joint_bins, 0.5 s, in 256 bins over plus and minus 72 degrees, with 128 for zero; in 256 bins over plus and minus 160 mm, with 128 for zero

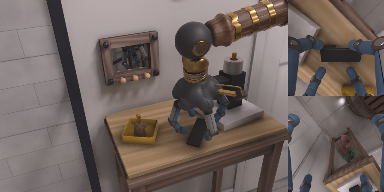R joints 52 45 -106 115 43 -97 -23, 496 -88 168, 0 0 -100, 0 100 0, 195, tips 0 -110 179, 109 0 179, 0 109 179, -109 0 179. L joints -31 49 108 91 -34 -88 -87, 580 405 63, 15 -24 -96, -96 21 -20, 81, tips 0 50 179, 50 0 179, 0 -50 179, -50 0 179. Torso joints 540. Base. Camera 112 815 485, 79 -39 -46, -48 -88 -7

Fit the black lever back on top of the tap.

128 128 128 128 128 128 128 255 128 128 128 128 128 128 128 128 128 128 128 128 128 127 129 123 128 132 132 80 128 123 128 124 128 128 128 133 128 133 128 128 128 128 128 128
